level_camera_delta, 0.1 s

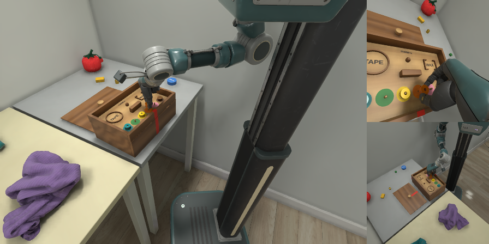R -118 428 575, 0 100 1, -42 -1 91, 8, tips 15 30 124, 16 60 126, 7 45 62, -10 42 56, -22 42 50. Base. Camera 550, 2 67 74, 100 -3 0

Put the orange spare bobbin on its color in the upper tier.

R499506500500499500492t501512497i502488496m500500500r500500500l501499500
